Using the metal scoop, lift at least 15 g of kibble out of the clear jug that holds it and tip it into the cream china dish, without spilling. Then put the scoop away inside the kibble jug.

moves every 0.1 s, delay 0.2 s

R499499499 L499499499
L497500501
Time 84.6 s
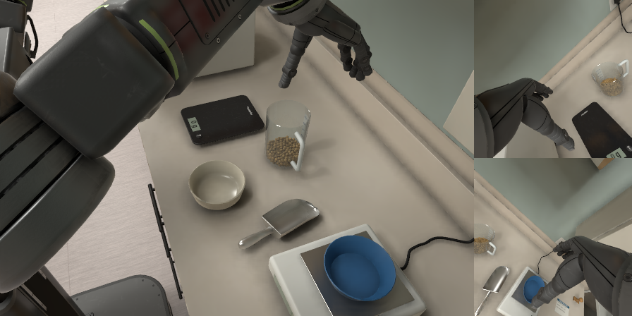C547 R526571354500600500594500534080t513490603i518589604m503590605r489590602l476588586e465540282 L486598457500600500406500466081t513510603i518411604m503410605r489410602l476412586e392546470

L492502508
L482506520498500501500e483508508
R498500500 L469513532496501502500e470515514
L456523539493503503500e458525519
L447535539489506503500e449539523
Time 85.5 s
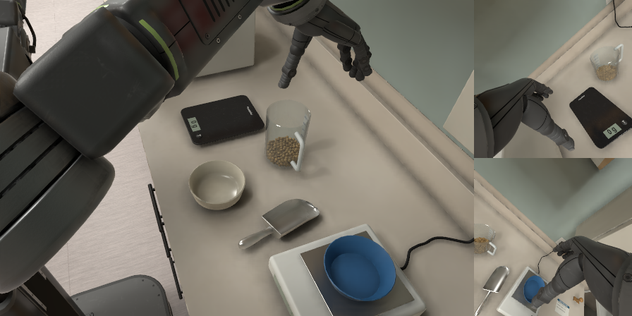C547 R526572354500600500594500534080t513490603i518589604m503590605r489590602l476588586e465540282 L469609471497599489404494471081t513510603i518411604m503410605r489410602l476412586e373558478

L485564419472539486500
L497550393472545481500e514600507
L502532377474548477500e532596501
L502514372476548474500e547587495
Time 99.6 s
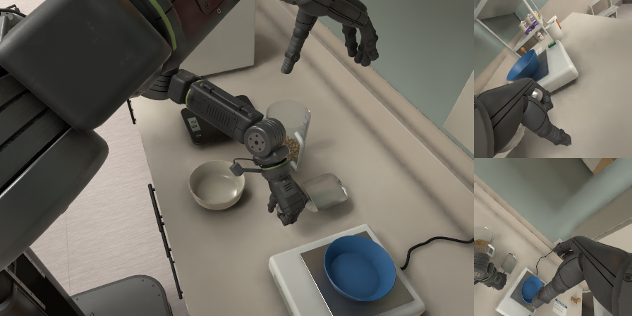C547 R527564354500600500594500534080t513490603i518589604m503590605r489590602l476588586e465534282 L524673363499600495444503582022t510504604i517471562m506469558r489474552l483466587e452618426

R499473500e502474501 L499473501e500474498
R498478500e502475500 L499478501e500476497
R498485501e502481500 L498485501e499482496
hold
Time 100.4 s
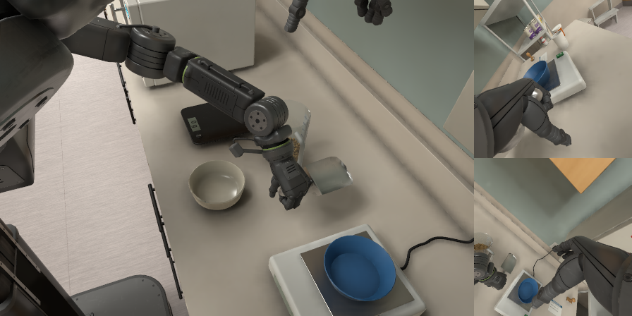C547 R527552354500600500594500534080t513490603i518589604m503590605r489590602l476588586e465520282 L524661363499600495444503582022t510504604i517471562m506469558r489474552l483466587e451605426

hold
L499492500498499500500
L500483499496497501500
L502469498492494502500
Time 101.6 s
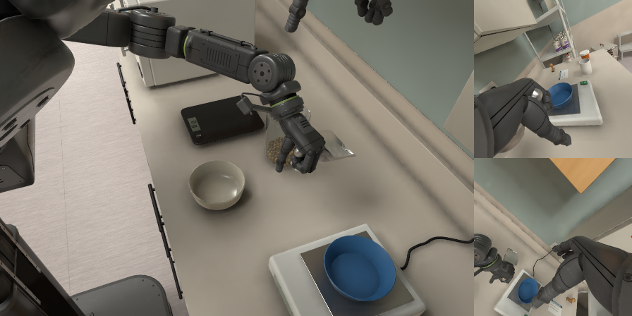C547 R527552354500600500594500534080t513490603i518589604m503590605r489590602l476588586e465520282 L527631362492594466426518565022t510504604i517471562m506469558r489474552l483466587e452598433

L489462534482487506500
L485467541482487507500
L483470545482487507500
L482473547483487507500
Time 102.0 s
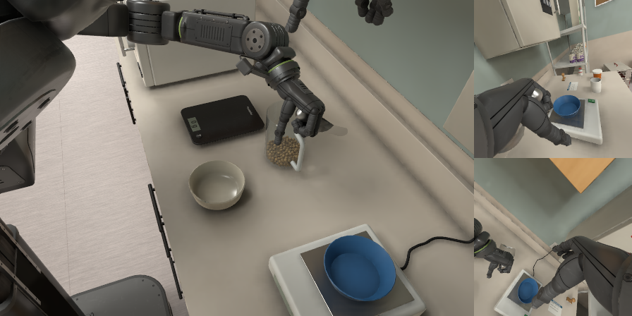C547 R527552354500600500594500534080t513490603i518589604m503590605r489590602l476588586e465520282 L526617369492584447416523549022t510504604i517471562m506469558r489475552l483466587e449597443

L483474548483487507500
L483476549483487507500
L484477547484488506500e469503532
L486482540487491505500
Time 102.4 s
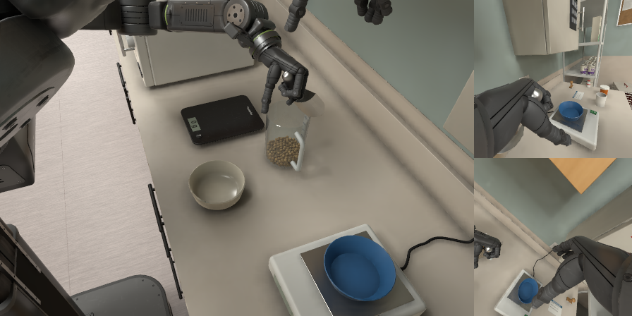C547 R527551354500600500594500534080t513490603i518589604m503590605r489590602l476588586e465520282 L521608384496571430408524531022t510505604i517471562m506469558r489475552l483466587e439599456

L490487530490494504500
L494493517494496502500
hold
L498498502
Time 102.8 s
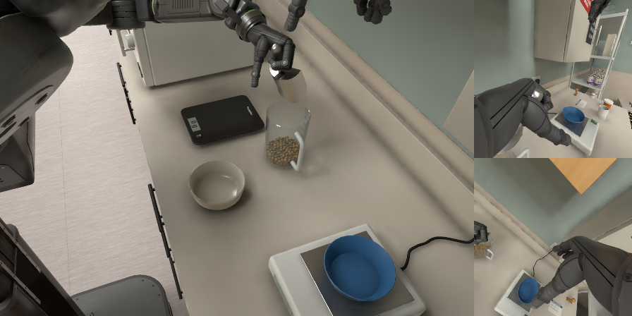C547 R526551354500600500594500534080t513490603i518589604m503590605r489590602l476588586e465520282 L518602396500560420404523518022t510505604i517471562m506469558r489474552l483466587e430600465

hold
hold
hold
Lt496500500i500498497m498499495r503495501l500499499
Lm497499494r503494502l500500499
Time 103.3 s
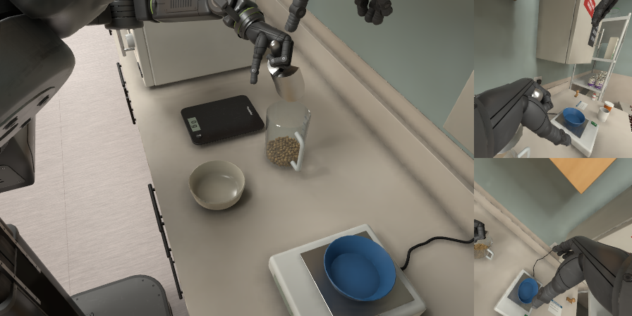C547 R527552354500600500594500534080t513490603i518589604m503590605r489590602l476588586e465520282 L517601397500559419404523516022t510505604i517471562m506469558r489474552l483466587e429601466

Li500498497m497500493l500500499
Li500498497m497499493r502494502
Li500498497m498499493r502495501
Li500498497m500499494r501496500
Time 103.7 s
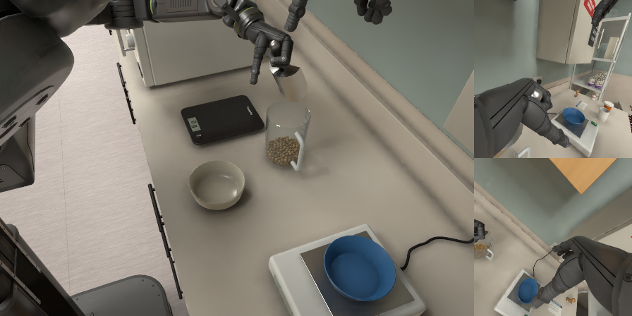C547 R527551354500600500594500534080t513490603i518589604m503590605r489590602l476588586e465520282 L517601397500559419404523516023t507505604i517469559m504469557r492472553l483465586e429601466

Li500498497m502498496r500497498
hold
Lt499499500i501498498m502496500r497499495
Li501497498m501495501r497499494
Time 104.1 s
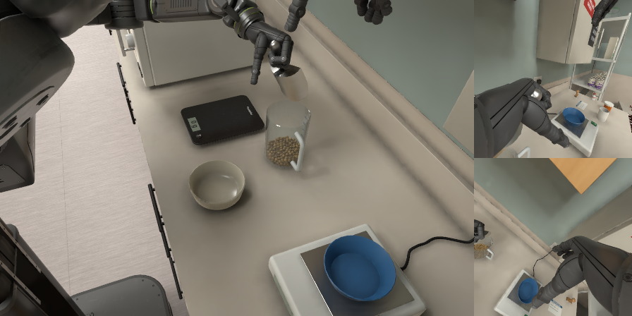C547 R527551354500600500594500534080t513490603i518589604m503590605r489590602l476588586e465520282 L517601397500559419404523516023t506505604i517467556m503470555r494471554l483465586e429601466

Lm501494502r496499494
hold
Li500498497m500497499r499497498
Li500498496m499499495r501496500
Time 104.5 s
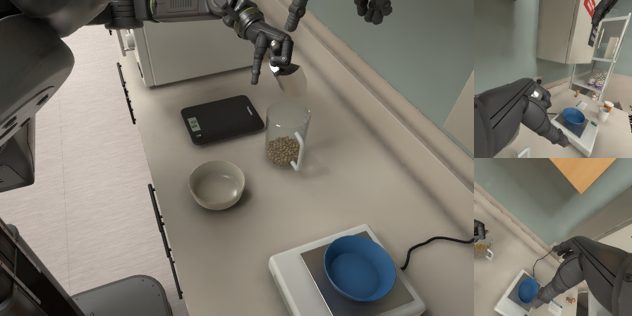C547 R527551354500600500594500534080t513490603i518589604m503590605r489590602l476588586e465520282 L517601397500559419404523516025t505504604i517466556m505467557r491472550l483465586e429601466

L499499500500500501500
L499500500498501503500
L501503501494502506500t498500500i500498498m500500495r502496500
L503509503490503509500i500497498m499500493r502495502
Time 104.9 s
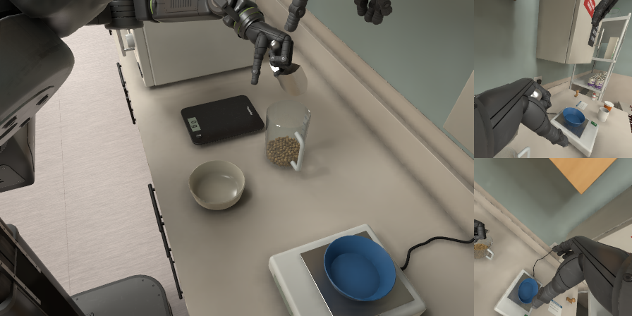C547 R527551354500600500594500534080t513490603i518589604m503590605r489590602l476588586e465520282 L517601397500559419404522516025t505504604i517466555m505466557r491472549l483465586e429601466

L505517506487502511500r502494503
L507527510484502512500m499500493
L509536513483501513500i500498497m499499493r501494502
L510541516482500513500i500499496m500499493r500495501
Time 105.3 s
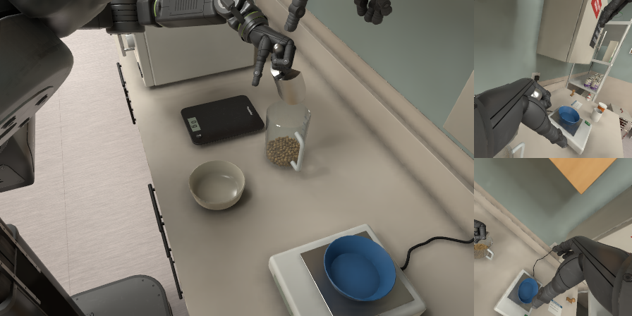C547 R527551354500600500594500534080t513490603i518589604m503590605r489590602l476588586e465520282 L518604398493551414403515517025t504504604i517466555m504467556r492471551l483465586e430603464

L510542516483500512500
L509542515485500511500
L507540512488499509500
L504537509491499507500
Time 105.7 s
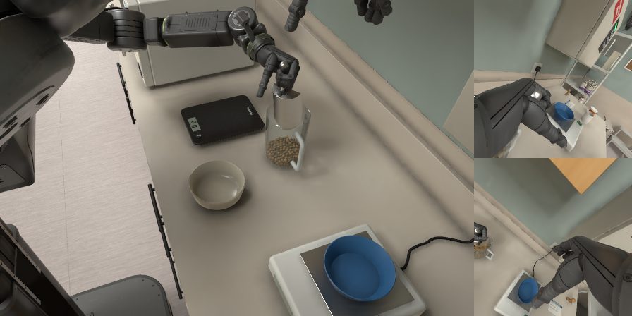C547 R527551354500600500594500534080t513490603i518589604m503590605r489590602l476588586e465520282 L522616403486532406401504516024t503503604i517466555m504468554r493470552l483464586e431612458

L502532505494499504500
L500528503
L499522501500500500500
L498518500504500498500
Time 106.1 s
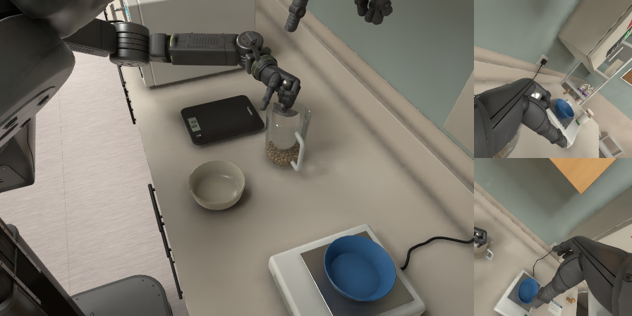C547 R527551354500600500594500534080t513490603i518589604m503590605r489590602l476588586e465520282 L524628406485518403401497515024t503503604i517466555m504468554r493470552l483464586e433616451

L498514499507500496500
L498512499509500494500e500498502
L497510498511500492500
L496511497512500491500
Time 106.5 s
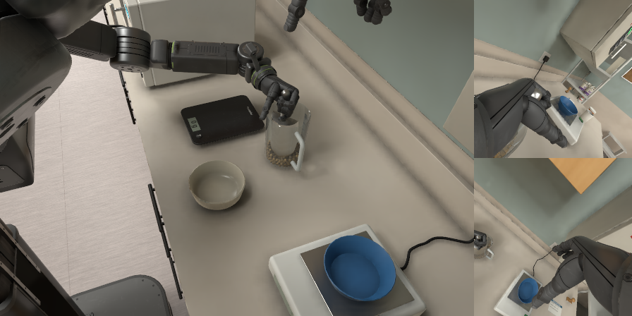C547 R526551354500600500594500534080t513490603i518589604m503590605r489590602l476588586e465520282 L524634406485521403401499515024t503503604i517466555m504469554r493470552l483464586e434618448

L495511495513500490500
L494511495513500490500
L494509495512500491500
L495506496510500493500
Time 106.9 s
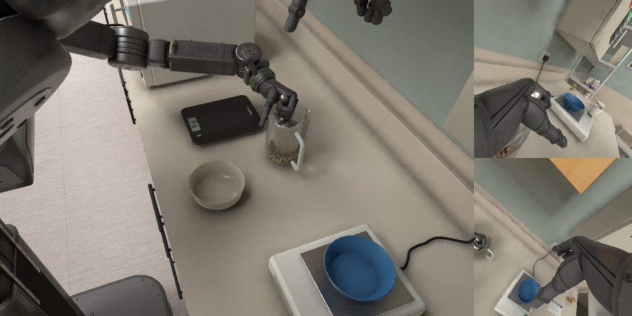C547 R526551354500600500594500534080t513490603i518589604m503590605r489590602l476588586e465520282 L523638405487534407401505515024t503503604i517466554m504469554r493470552l483464586e432618450

L495502496509500494500
L494497495508500494500
L493491493509501493500
L492485491509501493500
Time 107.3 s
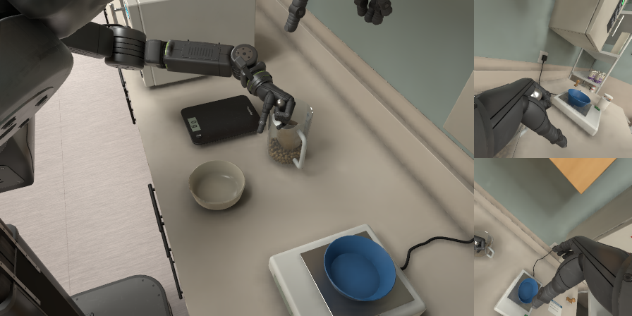C547 R527551354500600500594500534080t513490603i518589604m503590605r489590602l476588586e465520282 L522641403491546412402512516024t503503604i517466554m504469554r493470552l483464586e430619452

L490482488511500492500
L488480485513500491500
L486481482515500489500
L484484480517501487500
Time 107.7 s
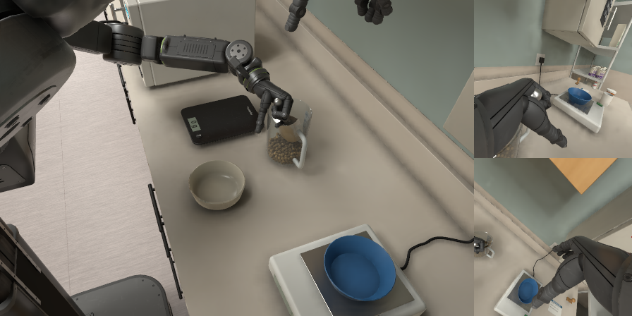C547 R527551354500600500594500534080t513490603i518589604m503590605r489590602l476588586e465520282 L520638401494555417403517518024t503503604i517466554m504469554r493470552l483464586e427618456

L482489477519501486500e497483516
L482492476520501486500e498482514
L481495475520500486500e500485511
L479496474520501485500e500491506
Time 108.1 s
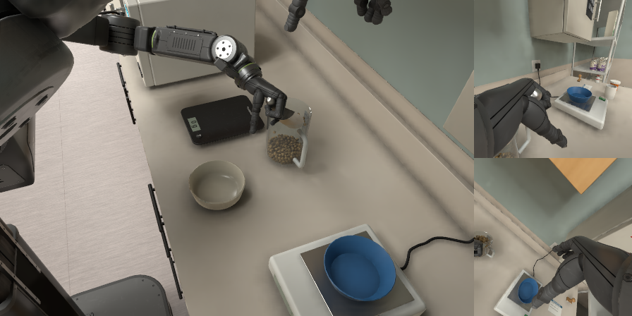C547 R527551354500600500594500534080t513490603i518589604m503590605r489590602l476588586e465520282 L516633395502570428406526522024t503503604i517466554m504469554r493470552l483464586e425613461

L479496473519501485500
L479495472519501486500
L481495475516500488500
L485495481513500490500
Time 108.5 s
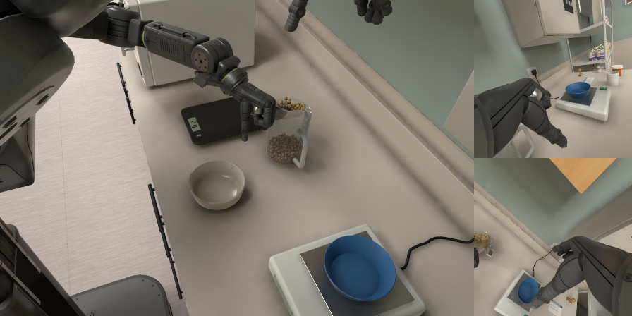C547 R527551354500600500594500534080t513490603i518589604m503590605r489590602l476588586e465520282 L511633388514583445411534530024t503503604i517466554m504469554r493470552l483464586e425610464

L490497488509500493500
hold
hold
hold
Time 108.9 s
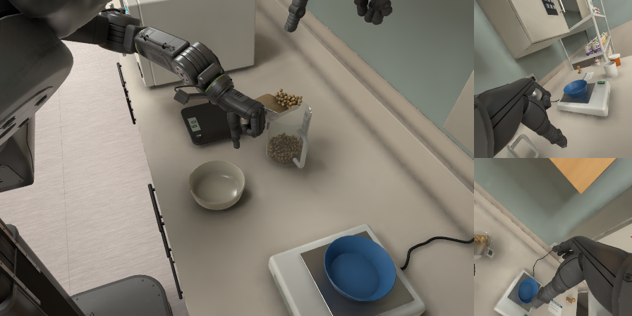C547 R527551354500600500594500534080t513490603i518589604m503590605r489590602l476588586e465520282 L506632381523588459415539535024t503503604i517466554m504469554r493470552l483464586e425613462

hold
hold
hold
hold
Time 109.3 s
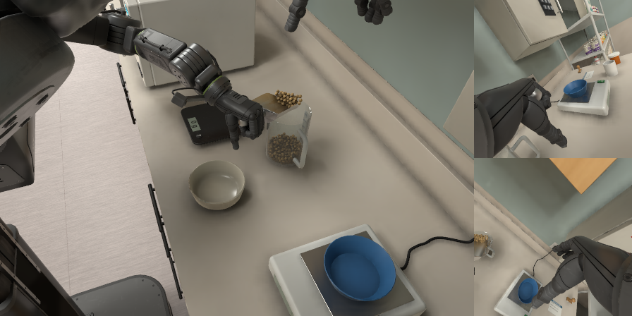C547 R527551354500600500594500534080t513490603i518589604m503590605r489590602l476588586e465520282 L506632381524588460416540536024t503503604i517466554m504469554r493470552l483464586e425613461

hold
L495498496500499499500
L489498491
L480497482498498499500
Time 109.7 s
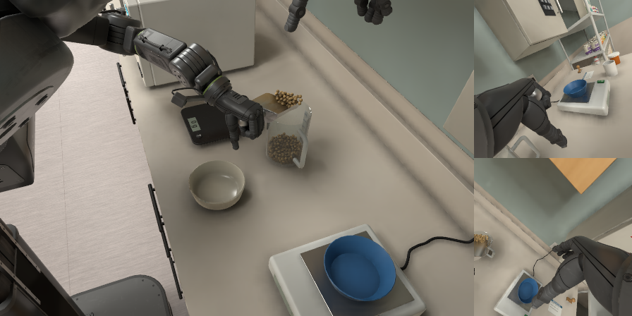C547 R527551354500600500594500534080t513490603i518589604m503590605r489590602l476588586e465520282 L506632380524588460416540536024t503503604i517466554m504469554r493470552l483464586e425613461

L472497475498497499500
L467496470497496498500
L464496468497496498500
L464497467496496499500e491525481
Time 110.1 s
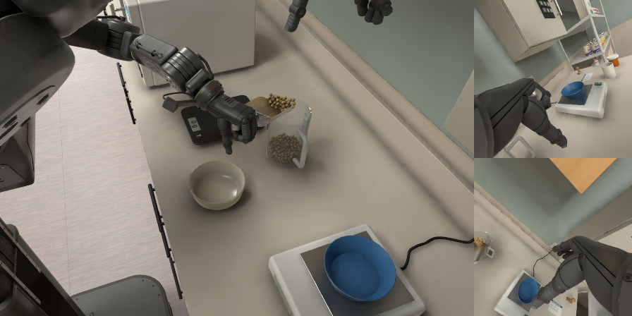C547 R527551354500600500594500534080t513490603i518589604m503590605r489590602l476588586e465520282 L501632376526588459415541534024t503503604i517466554m504469554r493470552l483464586e424617459

L465499469495496500500e491524480
L466503471495497502500
L467506472494498503500
L468508474494498503500
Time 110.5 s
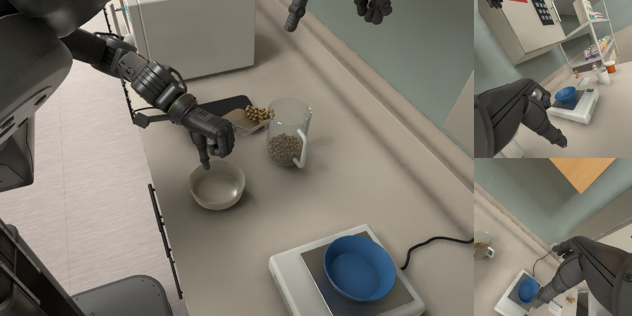C547 R527551354500600500594500534080t513490603i518589604m503590605r489590602l476588586e465520282 L490631365529585457414543528024t503503604i517466554m504469554r493470552l483464586e420626453

L469509474494499503500
L469510475495499503500
L470510475495499504500
L470509476495498504500
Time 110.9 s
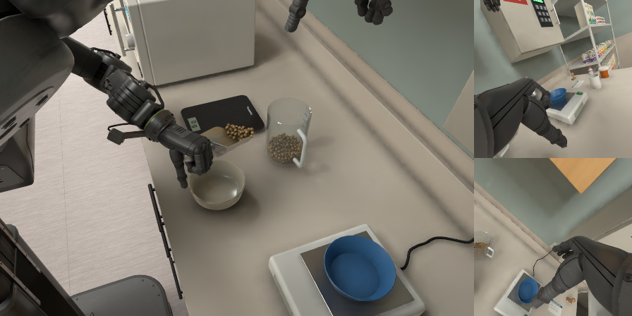C547 R527551354500600500594500534080t513490603i518589604m503590605r489590602l476588586e465520282 L480633356527583452412542523024t503503604i517466554m504469554r493470552l483464586e416634446

L472508477495498503500e483516481
L477507482496499502500
L483505487497499502500
L490503493
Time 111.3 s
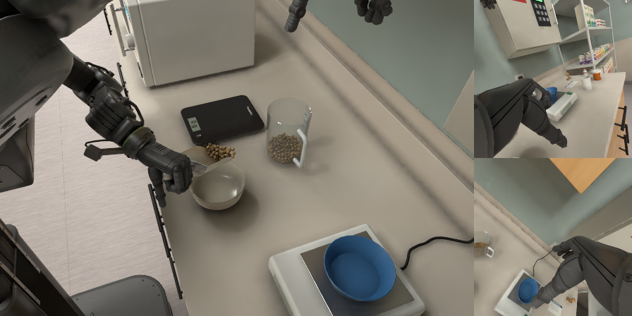C547 R527551354500600500594500534080t513490603i518589604m503590605r489590602l476588586e465520282 L471637348525581447410540519024t503503604i517466554m504469554r493470552l483464586e410640439

L494501497
L497500499500500500500
hold
hold
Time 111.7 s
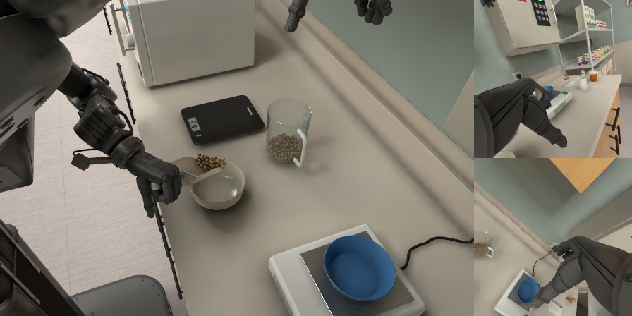C547 R527551354500600500594500534080t513490603i518589604m503590605r489590602l476588586e465520282 L467638344524580445409538517024t503503604i517466554m504469554r493470552l483464586e407642436

hold
L500497502498500501500
L503495504495499502500
L507492507490497504500
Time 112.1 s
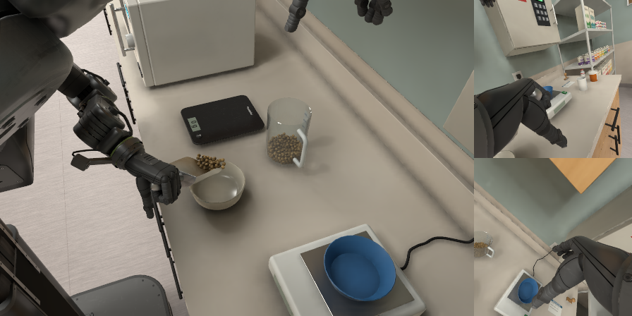C547 R527551354500600500594500534080t513490603i518589604m503590605r489590602l476588586e465520282 L467638344523580444409538517024t503503604i517466554m504469554r493470552l483464586e407642436

L510489510485496507500
L513488513482495508500
L515488516480495509500
L516489519479495510500
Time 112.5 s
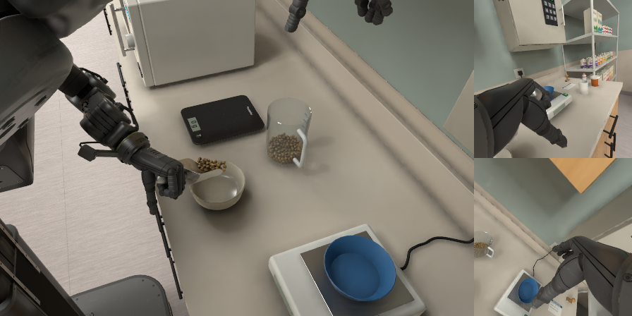C547 R527551354500600500594500534080t513490603i518589604m503590605r489590602l476588586e465520282 L469635346521574436407535510024t503503604i517466554m504469554r493470552l483464586e406642437

L517491522478495510500
L518493524478494510500
L518495526478494510500
L518495527478494509500
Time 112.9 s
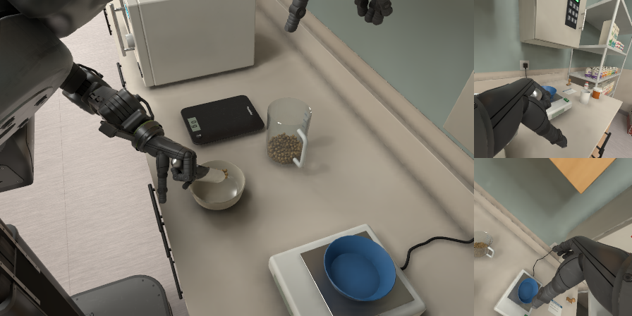C547 R527551354500600500594500534080t513490603i518589604m503590605r489590602l476588586e465520282 L475632351517559421403525497024t503503604i517466554m504469554r493470552l483464586e403642441

L518495528479493508500
L517493528479492507500e490497511
L516492529480492506500e489499508
L515493529480491506500e488500506
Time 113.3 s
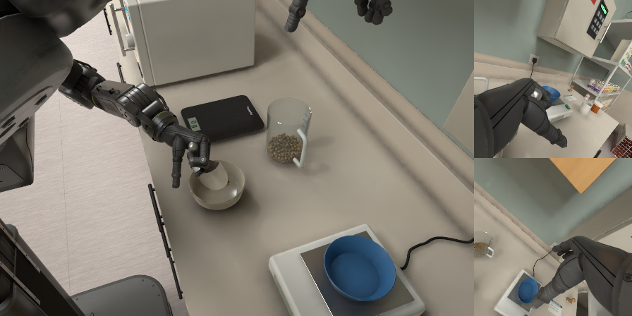C547 R527551354500600500594500534080t513490603i518589604m503590605r489590602l476588586e465520282 L481630360518540410402512486024t503503604i517466555m504469554r493470552l483464586e399641445

L514494530480491505500e487502503
L514495531480490505500e486502501
L513497532480491505500e486502500
L511498532480491505500e486502500
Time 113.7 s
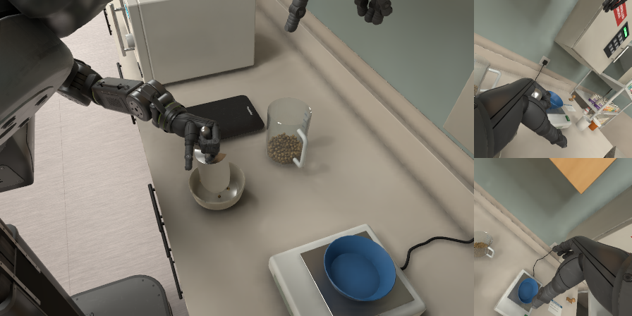C547 R527551354500600500594500534080t513490603i518589604m503590605r489590602l476588586e465520282 L487627369525520405403501475024t503503604i517466555m504469554r493470552l483464586e395641447

L509500533480491505500e485501502
L507500534480492504500e485500503
L505501535480492503500e486499505
L504502534480492502500e487498506
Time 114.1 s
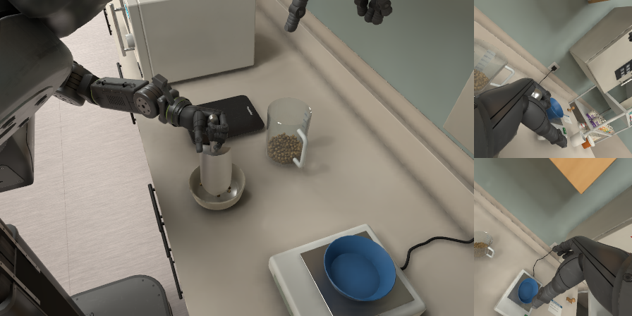C547 R527551354500600500594500534080t513490603i518589604m503590605r489590602l476588586e465520282 L491626380534500406406489467024t503503604i517466555m504469554r493470552l483464586e391641448

L503504532480493502500e488497506
L502504529482494501500e490497506
L500504526484494501500t499500500i501497499m501495503r497500494e491497505
L499504523486495501500m501494502
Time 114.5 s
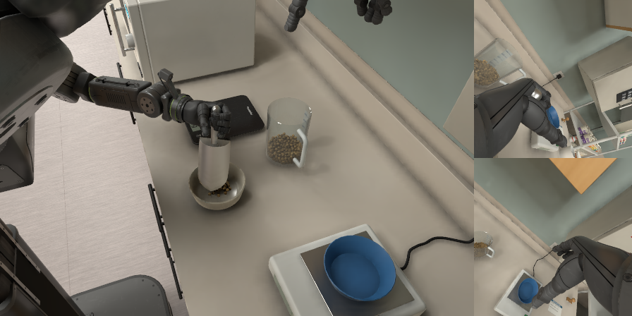C547 R527551354500600500594500534080t513490603i518589604m503590605r489590602l476588586e465520282 L493626391541480411410479463023t503503604i517466554m504469552r493467554l483466586e386640450

L499503519489496500500i502496499m502494502r497500493
L499497510494498500500m501495501r497499493
L498489501500500500500i501498498m500497499r499499494
L498477489508503499500i500498496m499499497r501498495l500500499
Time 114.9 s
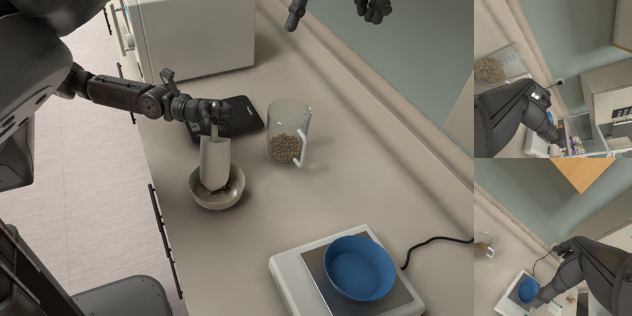C547 R527551354500600500594500534080t513490603i518589604m503590605r489590602l476588586e465520282 L493627398546467417412472462027t503504604i518464555m505464556r490470550l483466586e383639452

L498469478514506499500e513502496
L499464471519508498500e521501496
L499462469521509498500i499501498m499503497r501496502
L504461475522510497500t499500500i498501498m499505497r502495502
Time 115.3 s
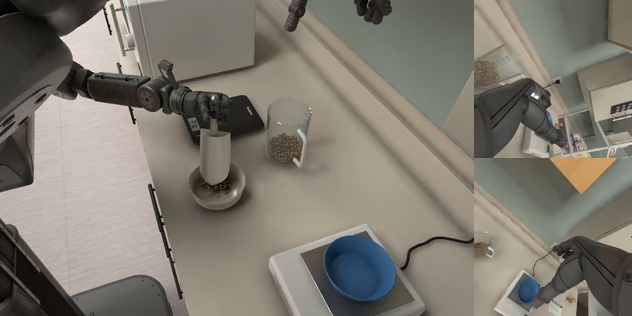C547 R526551354500600500594500534080t513490603i518589604m503590605r489590602l476588586e465520282 L493621395543474413410476463027t502503604i518464554m505464555r491471548l483466585e384639451

L510460482522511496500i497501497m499505497r502494502l500500499
L518460492521512496500i498499496m499504496r502494502
L523460500521513495500i499498495m500501495r501495500
L526461506520513495500i501499496m501498496r500497498l500499499
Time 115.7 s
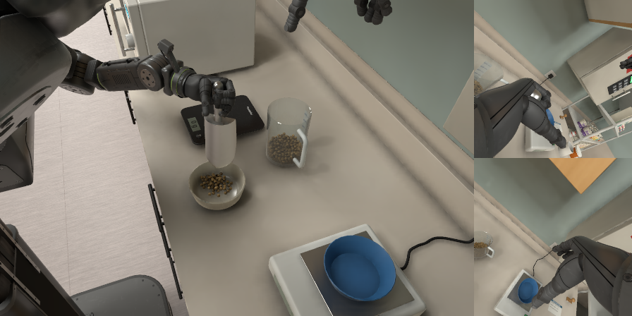C547 R527551354500600500594500534080t513490603i518589604m503590605r489590602l476588586e465520282 L495609386532495405406487469024t502503604i516466554m504469554r493469552l483466584e395637453

L527463510520513495500
L528469513519513494500
L530477516518513494500i502497500m500494503r497502494
L532487520516513493500i502496500m500494502r497501494
